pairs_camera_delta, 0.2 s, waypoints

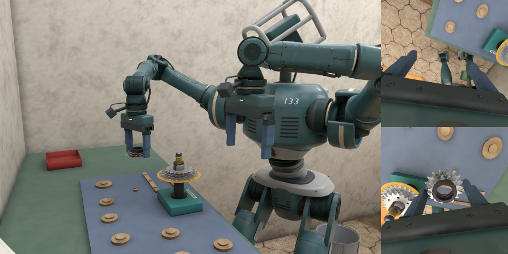R -168 78 1021, 0 98 20, -74 -13 66, 74. L 129 44 723, -1 98 20, -51 -18 84, 110. Base. Camera 445, 0 -98 -20

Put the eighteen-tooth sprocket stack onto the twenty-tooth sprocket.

R: position x=+38 y=-27 z=-25 rotation rx=+0.0 ry=-13.7 rz=-2.8 grip=-10 | L: position x=+0 y=+0 z=+0 | base forward=+0 left=+0 turn_left=+0.0
